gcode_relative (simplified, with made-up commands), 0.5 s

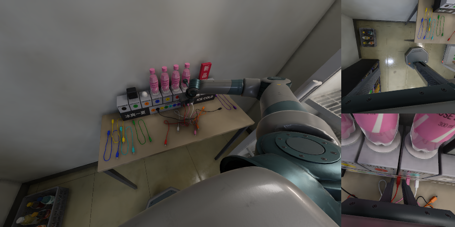R 634 -406 59, 40 -6 -91, -15 -99 0, 27. L 406 476 505, -12 -4 -99, 3 -100 3, 128. Base. Head -27 50. Camera 124 -34 684, 58 -29 -76, -45 -89 0

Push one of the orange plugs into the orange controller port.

T1 G91 G1 X-20.0 Y-9.7 Z26.6 A0.0 B0.0 C-4.2 S26.7
T2 G91 G1 X-0.3 Y0.2 Z0.0
